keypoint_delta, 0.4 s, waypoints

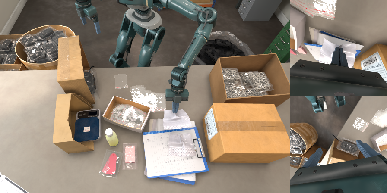R -287 611 831, 0 100 0, 74 0 -67, 110. L 168 832 434, 0 89 -46, 100 0 0, 2. Camera 928, 1 85 53, 100 -1 0

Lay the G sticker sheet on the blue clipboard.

R500500500 L429517408514489485506489480
